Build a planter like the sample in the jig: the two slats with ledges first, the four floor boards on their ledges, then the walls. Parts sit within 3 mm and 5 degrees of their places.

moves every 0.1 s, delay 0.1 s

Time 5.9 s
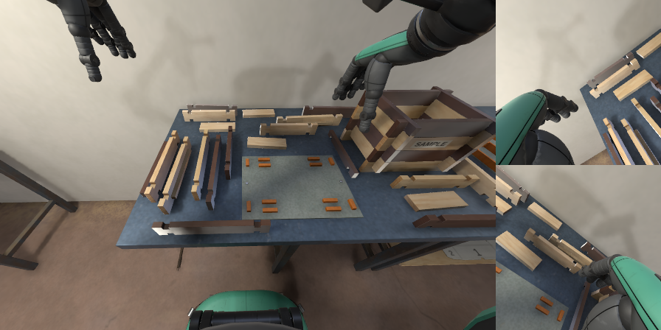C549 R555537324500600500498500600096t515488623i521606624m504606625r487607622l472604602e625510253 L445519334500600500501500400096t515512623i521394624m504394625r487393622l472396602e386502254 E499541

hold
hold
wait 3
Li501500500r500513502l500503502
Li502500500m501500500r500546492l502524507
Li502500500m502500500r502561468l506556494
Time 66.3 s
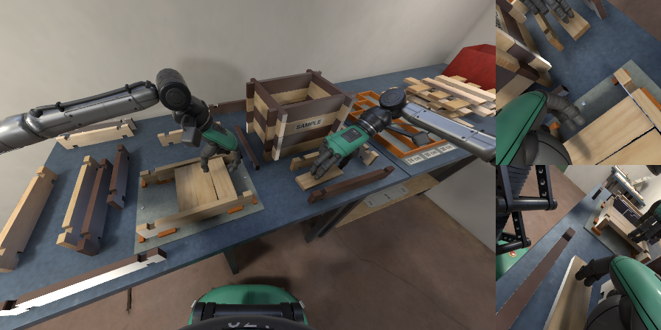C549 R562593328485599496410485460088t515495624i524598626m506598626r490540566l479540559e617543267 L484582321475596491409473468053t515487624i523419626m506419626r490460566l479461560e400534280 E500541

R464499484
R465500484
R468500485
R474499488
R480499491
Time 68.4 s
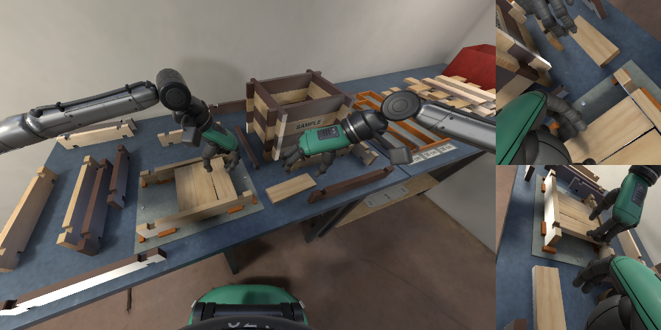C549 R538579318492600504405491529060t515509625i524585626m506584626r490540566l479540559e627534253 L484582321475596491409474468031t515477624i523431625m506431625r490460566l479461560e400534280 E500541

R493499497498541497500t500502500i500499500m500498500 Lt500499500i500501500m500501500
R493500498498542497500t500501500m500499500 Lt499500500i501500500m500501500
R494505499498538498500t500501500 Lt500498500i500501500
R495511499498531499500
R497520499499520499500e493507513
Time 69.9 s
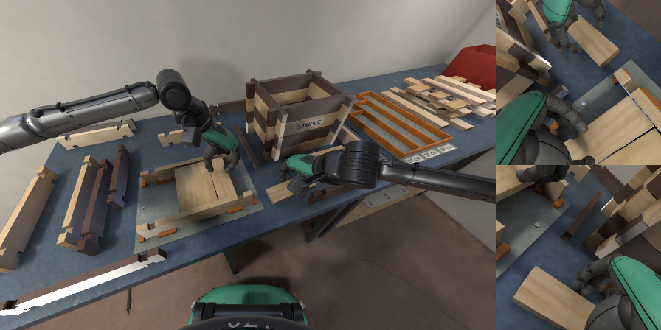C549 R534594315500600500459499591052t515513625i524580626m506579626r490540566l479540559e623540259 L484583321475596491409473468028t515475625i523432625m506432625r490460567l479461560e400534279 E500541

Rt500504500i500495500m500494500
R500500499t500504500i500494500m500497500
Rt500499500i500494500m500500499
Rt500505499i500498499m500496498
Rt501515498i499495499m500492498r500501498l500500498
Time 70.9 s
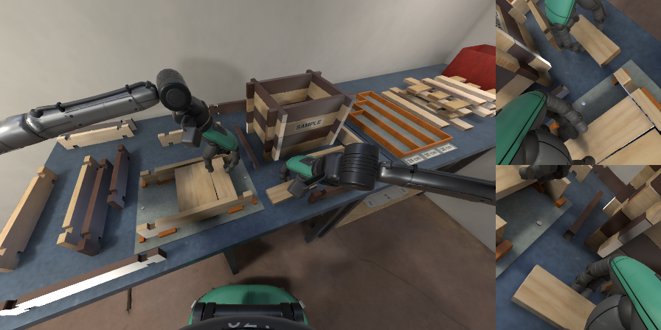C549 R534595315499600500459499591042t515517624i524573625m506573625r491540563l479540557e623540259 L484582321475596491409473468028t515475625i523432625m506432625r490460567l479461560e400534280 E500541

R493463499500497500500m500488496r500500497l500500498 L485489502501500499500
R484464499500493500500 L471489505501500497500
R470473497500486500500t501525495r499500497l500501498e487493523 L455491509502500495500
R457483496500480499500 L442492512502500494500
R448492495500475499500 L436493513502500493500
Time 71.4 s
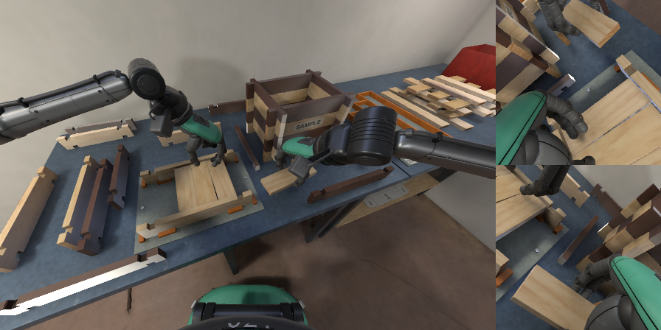C549 R527579314499600501449499586042t515516624i524573626m506573625r490540559l479540554e620536264 L472578324479597493408478468028t515475625i523432625m506432625r490460567l479461560e392533272 E500541

R443497493499472500500r500501499l500501498 L434494513503500493500
R441500493499471501500e462504537 L434494513503500493500
R441500493500472501500 L435493513502499493500
R441500493500472500500r500501499 L439494513502499494500
R441501493500471500500 L445494511502500495500
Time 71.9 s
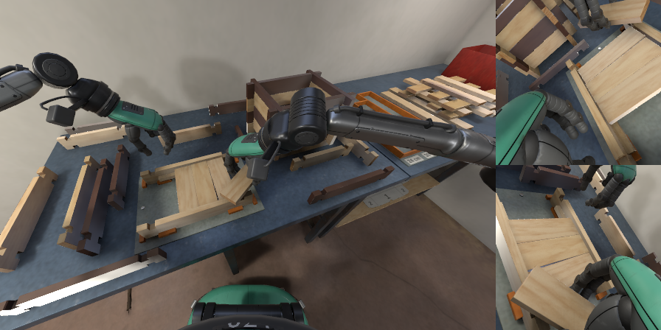C549 R497577311500600500414500551042t515516624i524573626m506573625r490541557l478541551e602538284 L438574331492600498406492466028t515475625i523432625m506432625r490460567l479461560e380532253 E500541

R441500494500471501500 L460494508502500496500
R442500494500472501500r500502499 L475495505501500498500
R442500493500472501500e441501516 L489497502
R442501493500472501500 L497498501
R447502494500474501500
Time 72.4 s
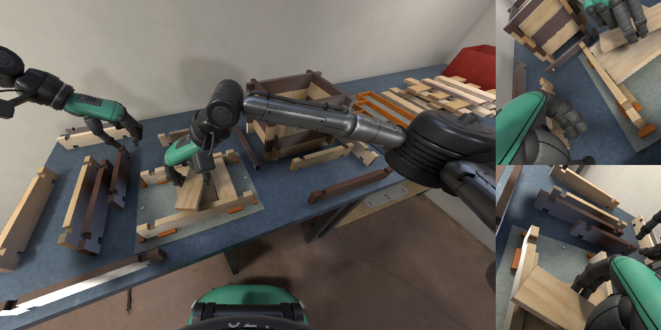C549 R463577306501600500400501495042t515516624i524573626m506573625r490543556l478541551e565540297 L420572335499600500406499466028t515475625i523432625m506432625r490460567l479461560e379531248 E500541

R455504495500478501500 L500499499500500500500
R469506497500485500500e463497498 L501500499
R482507498500491500500e478491499 Le500496499
R492505500501496501500e492494500
hold
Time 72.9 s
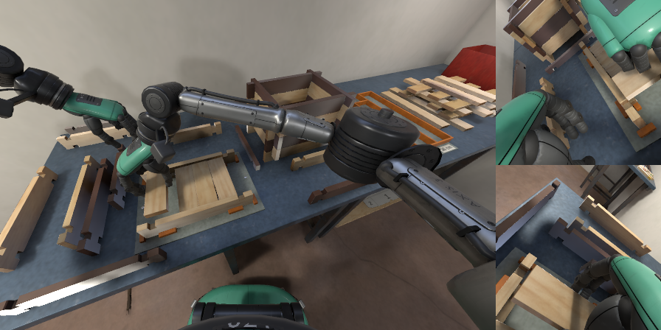C549 R445579304501600500406501466042t515516624i524573626m506573625r490543556l478541551e548539297 L420572335499600500406499466028t515475625i523432625m506432625r490460567l479461560e379531248 E500541

hold
R501499500
hold
R501500498503500502500
R502500497505500505500
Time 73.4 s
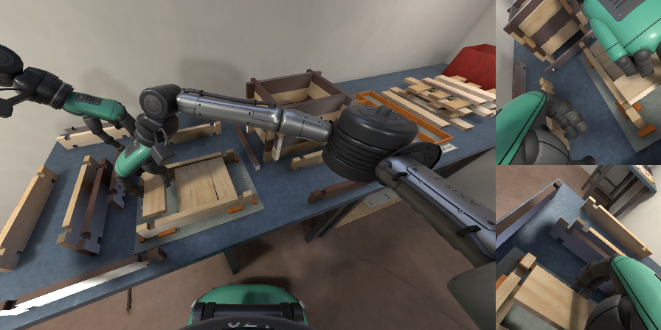C549 R444580304500600501406500465042t515516624i524573626m506573625r490543556l478541551e547538297 L420571335499600500406499466028t515475625i523432625m506432625r490460567l479461560e379530248 E500541

R502502498
R501505499
R500505498
R500505498
R501507499498500499500
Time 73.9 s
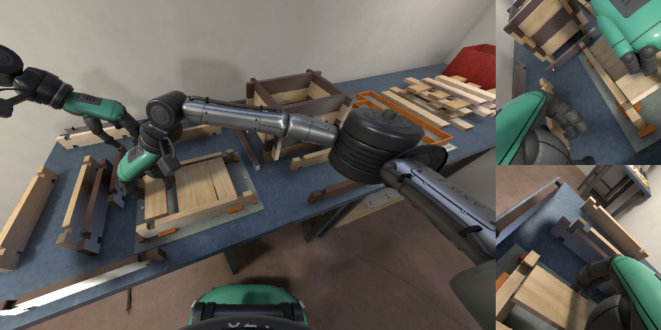C549 R445581303496600505406497465042t515516624i524573626m506573625r490543556l478541551e551540297 L420571335499600500406499466028t515475625i523432625m506432625r490460567l479461560e379530248 E500541

R501510501497500499500
R500511501497500499500
R499509501498500499500
R500505500
hold
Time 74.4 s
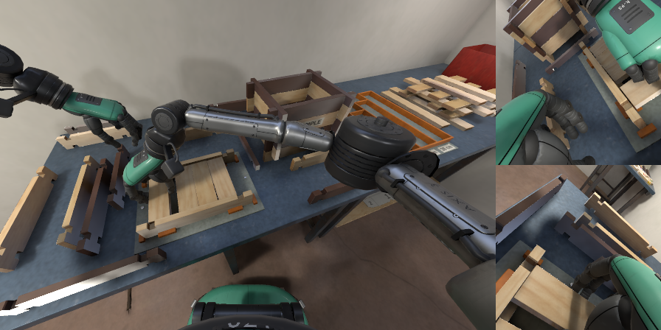C549 R445586304497600501406498465042t515516624i524573626m506573625r490543556l478541551e549542296 L420571335499600500406499466028t515475625i523432625m506432625r490460567l479461560e379530248 E500541

hold
R500500500
Rt501519497i499492498m500490497
Rt500506499i500497499m500497499
R500499500t500499500i500501500m500501500
Rt500499500i500501500m500501500
Rt500499500i500502500m500502500
R500500500500500499500t500498500i500502500m500502500e498493501
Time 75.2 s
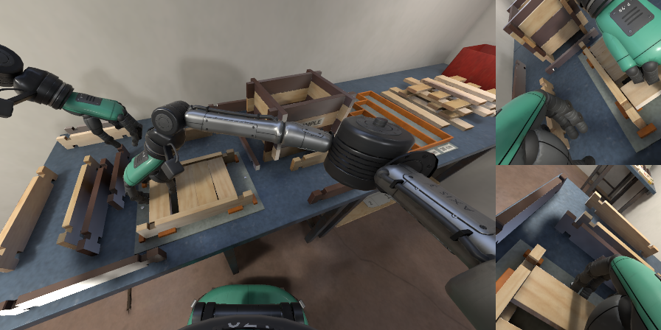C549 R445587304497600501406498465045t515514625i524574626m507574626r490543556l478541551e549543296 L420571335499600500406499466028t515475625i523432625m506432625r490460567l479461560e379530248 E500541

R500499500500500496500t500496500i500506500m500506500r500499501l500499501e494488501
R499497500502501491500t500497500r500499502l501498503e486482501
R498496499504501487500t500501500r500498506l500498505
R498495500506500485500t500502500r500499504
R500495500506500486500r500497504
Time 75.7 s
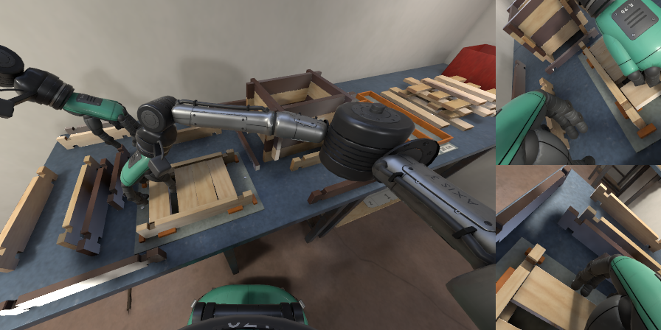C549 R445586304512599504407513466054t515512625i524580625m507581626r490541560l478539555e541534296 L420571335499600500406499466028t515475625i523432625m506432625r490460567l479461560e379530248 E500541

R506496502504500491500r500498503l501500502
R511498504r500499503
R512500504l501500502
R508499502r500500502l500500502
R502492501r500500502e502491501
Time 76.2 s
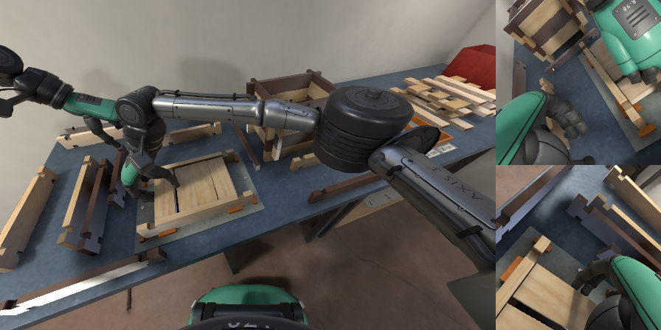C549 R448585305523597509409524467053t515513625i524581625m507581626r490539564l479539557e541531296 L420571335499600500406499466028t515475625i523432625m506432625r490460567l479461560e379530248 E500541

R498486500r500501501e498486500
R498489499r500501501l500500501
hold
hold
hold
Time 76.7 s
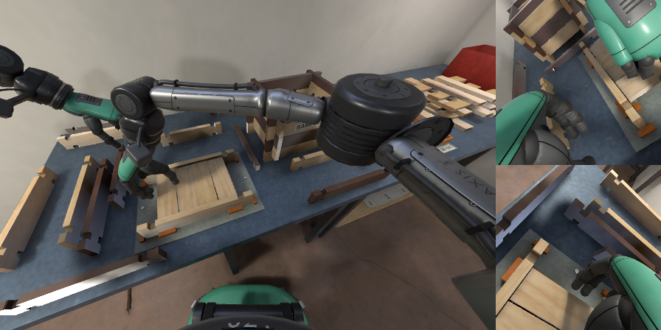C549 R449581305522597509409524467053t515513625i524581625m507581626r490540566l479539559e541528297 L420571335499600500406499466028t515475625i523432625m506432625r490460567l479461560e379530248 E500541

R501495499500501500500t500506500i500494500m500494500
R504491498500502500500t500511500i500489500m500488500
R515489496500507500500t500504500i500495500m500495500
R527490494499514500500t500507499i499497500m500497499r500500499l500500499 L501499500
R542492492499521501500t500501500i500497500m500497500r499500500l501500500 L508501502
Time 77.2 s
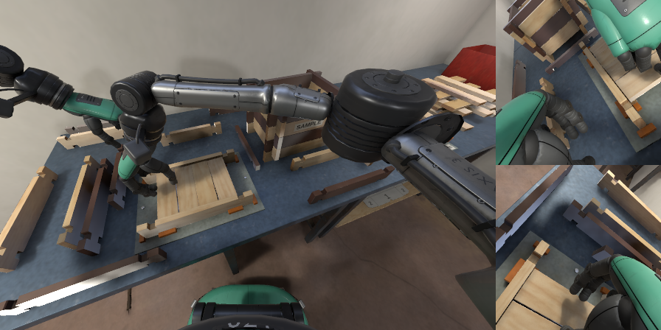C549 R452578304523597508407524471037t515521625i524572626m507572626r490540566l479539560e545526297 L420571335499600500406499466028t515475625i523432625m506432625r490460567l479461560e379530248 E500541

R554495491500527501500t500503500i500495500m500495500e561486501 L517504505501500499500
R560496492500530501500t499500500i500499500m500499500e566484495 L531505509
R561497493499532500500t501510498i499495499m500496498r500500499l500500499e565488489 L544505512501500498500
R562498496499533500500t500502500i500499500m500499500r501500500l499500500e562491483 L554505515501500497500
R563497500499534500500t500503500i500497500m500497500l500500499e562490476 L559505517501500497500
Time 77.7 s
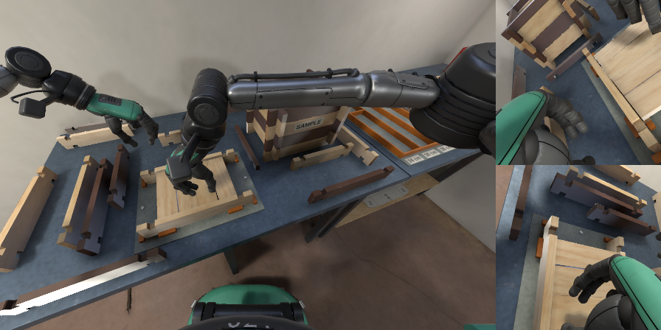C549 R479575300522597496404522518030t515525624i523569625m507569625r490540566l479539559e576520296 L432573338501600501406501466028t515475625i523432625m506432625r490460567l479461560e381532254 E500541

R563498503500535500500t500508498i500495499m499495499r500501498l500500498 L562505517501500497500
R563499505500535500500t500499500i500501500m500501500r499500500l501500501 L562504516502500497500
R562500508500535500500 L561505516502500497500
R562500512500536500500 L560505517502499497500e528503533
R561500516500536499500t500497501r500500501 L560505518501499497500
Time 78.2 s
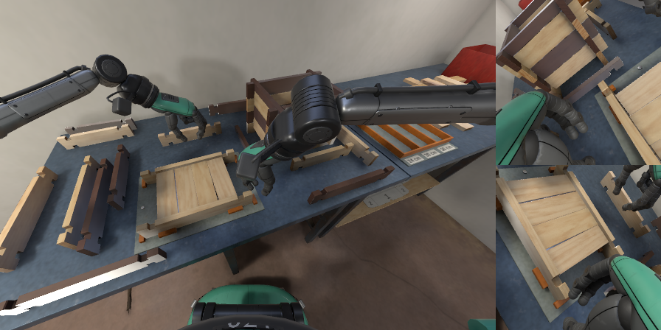C549 R515575302512598483438521576026t515527624i524568625m506568625r490540566l479539560e612519276 L468577348506600503406507466028t515475625i523432625m506432625r490460567l479461560e395536275 E500541

R561501519500536499500 L560505518502500497500
R560501523500536499500e523502466 L557505516502500497500
R558501526500536499500 L550505514502500497500
R556501530500536498500 L536505511
R555502533500536498500 L521506507
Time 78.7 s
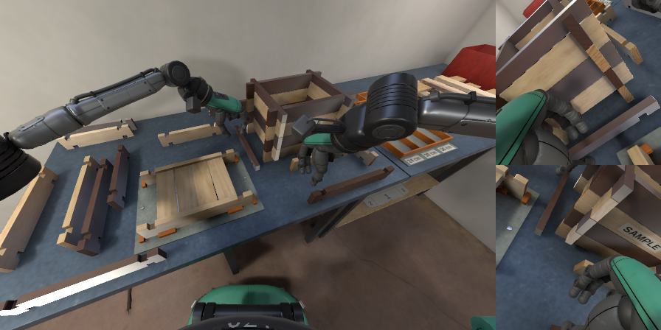C549 R543575312499598479491521597029t515525624i524568625m507568625r490540566l479539560e623521260 L495579356511599505407512466028t515475625i523432625m506432625r490460567l479461560e410539287 E500541

R553501535501536498500 L509503504501499499500
R552501538501535498500
R549501540500534498500
R547501542500534498500e491497517
R545501545500533498500e488493521
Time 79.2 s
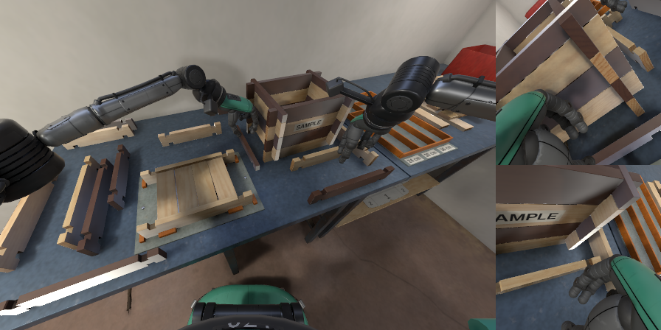C549 R570576331488598484552521583029t515525624i524568625m507568625r490540566l479539560e624523258 L501580358512599506407513466028t515475625i523432625m506432625r490460567l479461560e414540289 E500541

R542501546501532498500
R537502544501529497500
R532505539500525497500
R522508530500518498500
R513510519501511499500
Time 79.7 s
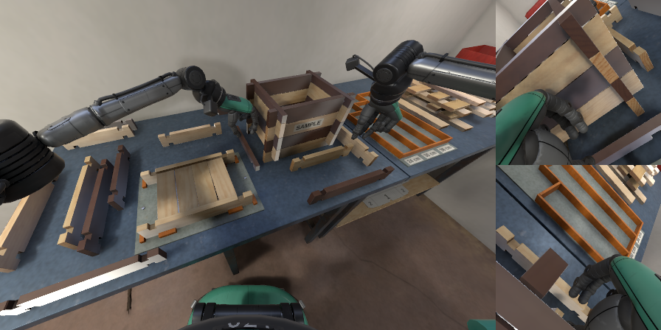C549 R590577354482598492588519543029t515525624i524568625m507568625r490540566l479539560e616521271 L501581358512599506407513466028t515475625i523432625m506432625r490460567l479461560e414540289 E500541

R506507509501505499500
hold
R500500500
R500500500500500500500
hold
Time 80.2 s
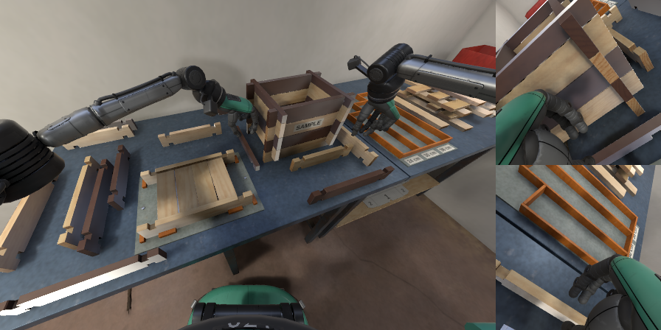C549 R594580360482598494592519534029t515525624i524568625m507568625r490540566l479539560e613522275 L501581358512599506407513466028t515475625i523432625m506432625r490460567l479461560e414540289 E500541

L500504500t500497500i500503500m500503500
L500522499499500500500t500494500i500505500m500505500
L501540499i500505500m500505500e503515499
L501536499499500499500t500495500i500505500m500505500e502513499
L500519500t500495500i500505500m500505500
